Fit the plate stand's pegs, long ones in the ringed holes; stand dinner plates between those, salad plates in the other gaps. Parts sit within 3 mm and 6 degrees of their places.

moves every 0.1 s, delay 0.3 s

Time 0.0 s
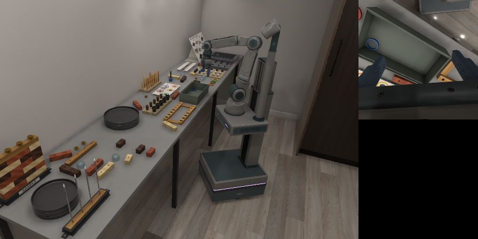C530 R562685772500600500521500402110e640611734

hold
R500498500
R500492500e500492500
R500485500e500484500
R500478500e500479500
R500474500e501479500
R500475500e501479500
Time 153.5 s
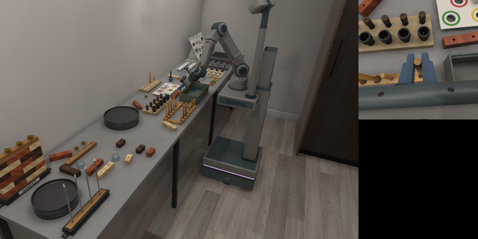C530 R509709738436571529541500591011e575599765

R500505501
hold
hold
R500500500
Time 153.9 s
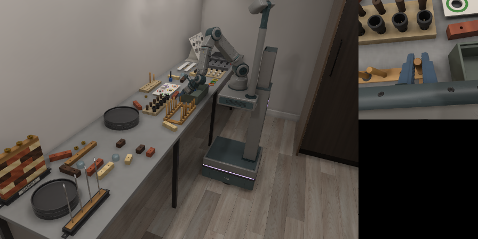C530 R509719738436571529541500591011e570604764

R500502500
R500504499
R500505499
R501505500
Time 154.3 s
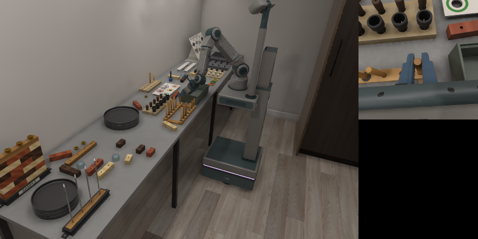C530 R509719738436571529541500591011e570604764

R501505501
R500506501
R500506500
R500506500
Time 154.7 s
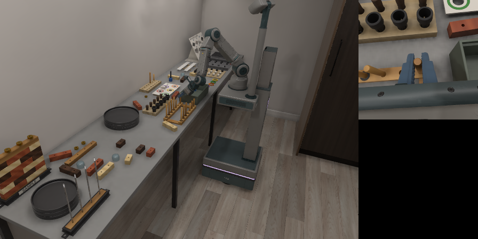C530 R509722738436571529541500591011e568606764

R500506500
R500506500
R500505500
R500505500
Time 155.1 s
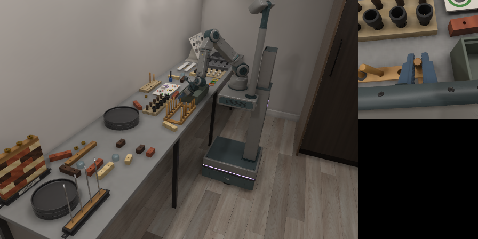C530 R509724738436571529541500591011e566608763

R500506500
hold
R500500500
hold
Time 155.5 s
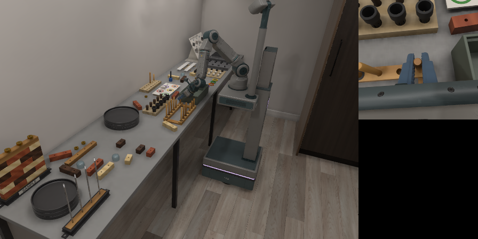C530 R509726738435571529541500591011e565609762

hold
hold
hold
hold
R500500500500500500511
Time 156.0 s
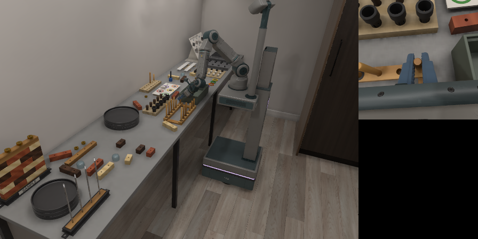C530 R509726738436571529541500591011e565609762

hold
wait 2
R502496500
R506483498
R510469496
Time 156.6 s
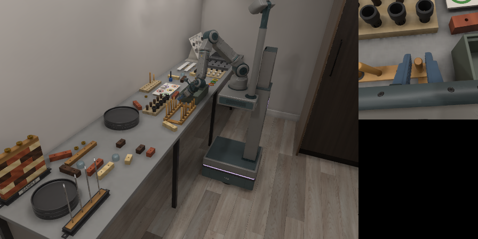C530 R509726738436571529541500591022e565609762

R514457496
R512453501
R502459517
R490471533
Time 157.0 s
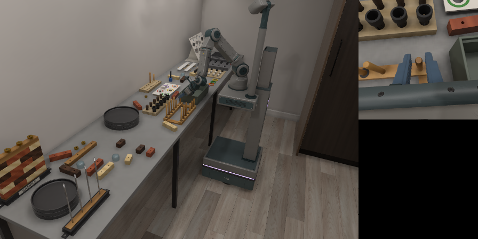C530 R512717737435571529541500591022e574601764

R479486544
R474496547
R472501548500499500500
R472501549
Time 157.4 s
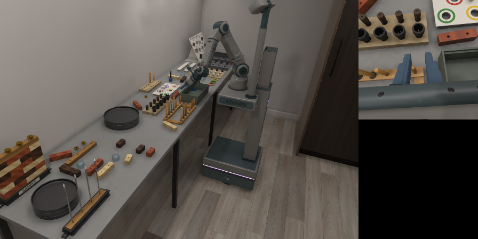C530 R511702746435571529541500591022e585591772

R473501549
R473501548
R473501548
R473501549
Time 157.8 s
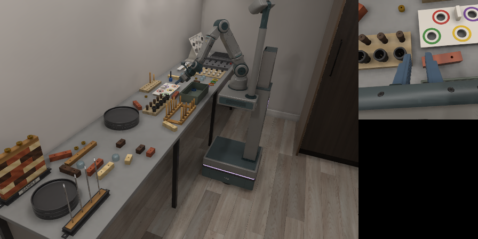C530 R500702767435571528540500592022e584592780

R473500549
R473500548
R473501548
R473500548e489511522
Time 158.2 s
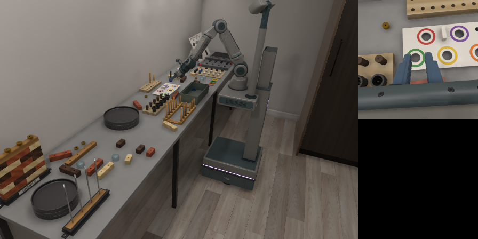C530 R490703787435571528540500592022e581594788

R473500548
R473500549
R472501548
R473501548
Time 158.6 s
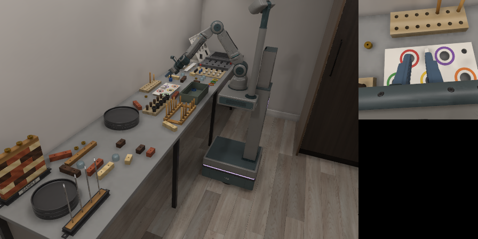C530 R479703808435571528540500592022e577599797

R473501548500500500500e484518511
R473500547e486521522
R473500547
R475500545
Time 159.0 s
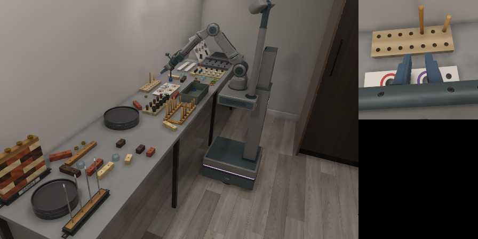C530 R468704829435571528540500592022e571605803

R480500537
R486500525
R493499512500499500500
R498499504
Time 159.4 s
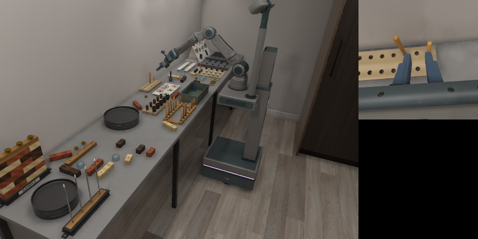C530 R458704849435571528540500591022e569616820

hold
hold
R495514502
R489529505
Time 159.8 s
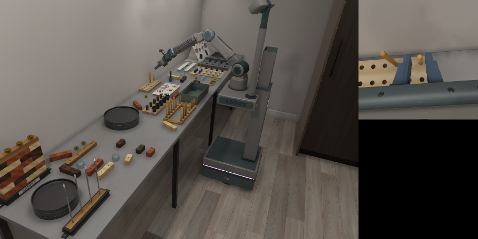C530 R455704854435571528540500592022e569619824

R485541507500501500500
R484541507
R487535505
R491527504
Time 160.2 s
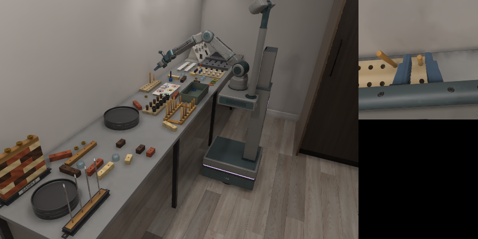C530 R452712855435571528540500592022e564627824

R495514502
hold
hold
R501499500500500500478
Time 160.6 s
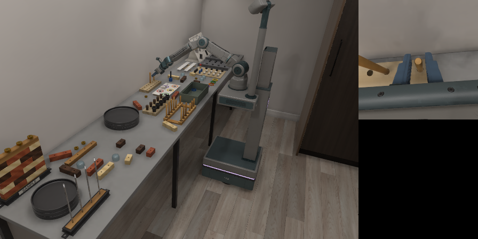C530 R447726857435571528540500592022e558637824

R500500500
hold
hold
hold
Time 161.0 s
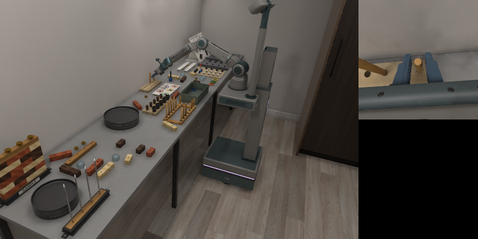C530 R447726857435571528540500592011e558637824

hold
hold
hold
R500500501
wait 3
R500485500
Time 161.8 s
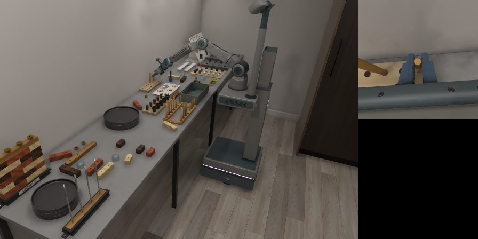C530 R447726857435571528540500592011e558637824

R500468500
R501452500
R502446499
R503444493
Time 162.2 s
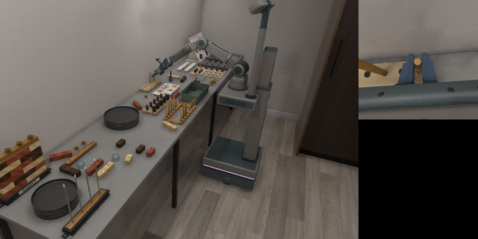C530 R447722857435571528540500592011e560634826

R507447485
R514458471
R520471460
R523485452
